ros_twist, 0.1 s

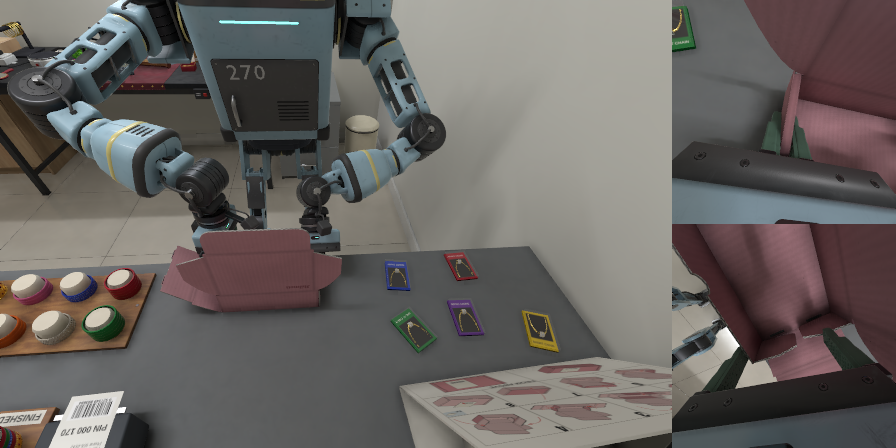R 482 -101 827, 7 0 -100, 98 -18 7, 104. L 527 103 785, 65 0 -76, -1 -100 -1, 10. Base. Camera 941 86 1374, -71 9 -69, 10 99 3

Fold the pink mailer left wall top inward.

right_twist: {linear: {x: 0.000, y: 0.000, z: 0.000}, angular: {x: 0.00, y: 0.00, z: 0.00}}
right_gripper: {position: 0.103}
left_twist: {linear: {x: -0.003, y: -0.003, z: -0.002}, angular: {x: 0.00, y: 0.00, z: 0.00}}
left_gripper: {position: 0.008}
cmd_vel: {linear: {x: 0.000, y: 0.000}, angular: {z: 0.00}}
